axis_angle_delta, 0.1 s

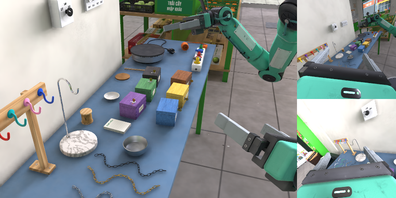R 376 -515 407, 100 0 -8, -2 -95 -31, 109. L 582 52 408, -5 -99 -9, -90 8 -42, 110. Camera 907 311 689, -39 -76 -51, -89 46 0

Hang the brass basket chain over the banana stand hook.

right position: 0.2 0.1 -0.5; rotation: -0.46 0.89 0.00 1.8; gripper: 6.9
left position: 0.0 0.0 0.0
